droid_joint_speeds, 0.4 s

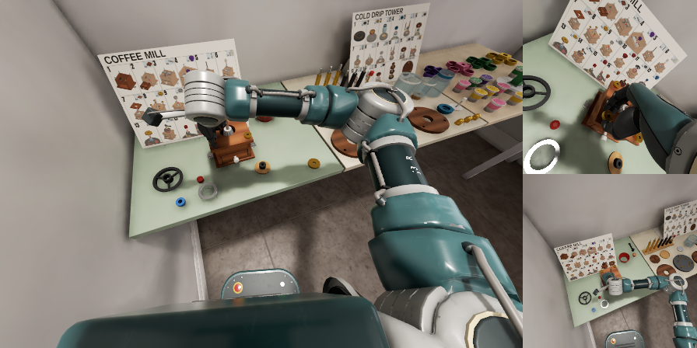R joints 86 17 -82 109 53 -88 75, 499 115 130, -1 1 -100, 97 26 -1, 16, tips 14 31 124, 23 62 125, 6 62 125, -10 43 56, -22 42 51. Torso joints 563. Base. Camera 123 -6 511, 54 -4 -84, -7 -100 0

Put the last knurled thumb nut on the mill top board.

[-0.02, 0.00, -0.02, 0.00, -0.03, 0.01, 0.01, 0.98, 0.000, 0.000, 0.000, 0.000, 0.000, 0.000, 0.000, 0.000, 0.000, 0.000, 0.000, 0.000, 0.000, 0.000, 0.000, 0.000, 0.000, 0.000, 0.000]
